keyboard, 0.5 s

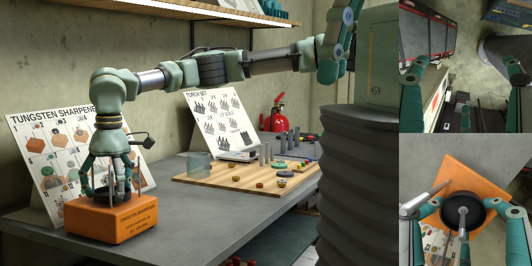R -204 302 1027, 0 100 0, -51 0 -86, 81, tips 0 -53 146, 39 22 146, -41 23 146. L 179 11 475, 0 100 0, -17 0 99, 142, tips 0 82 147, 71 -41 147, -71 -41 147. Base. Camera 397, 0 16 99, 100 0 0

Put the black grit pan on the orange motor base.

R> f3 x15
